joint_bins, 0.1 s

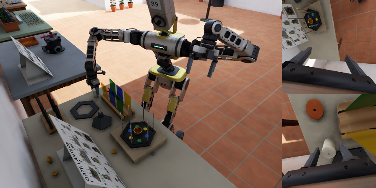R joints 100 69 -123 104 -92 66 -128, 401 -359 54, 0 0 -100, 30 96 0, 62. L joints 154 78 -110 119 -73 104 -94, 347 340 402, 39 0 -92, -65 71 -28, 110. Torso joints 356. Base. Camera 1133 518 873, -66 -43 -62, -54 84 -1

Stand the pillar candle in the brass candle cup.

128 128 128 129 126 128 130 52 128 128 128 128 128 128 128 255 128 128 128 128
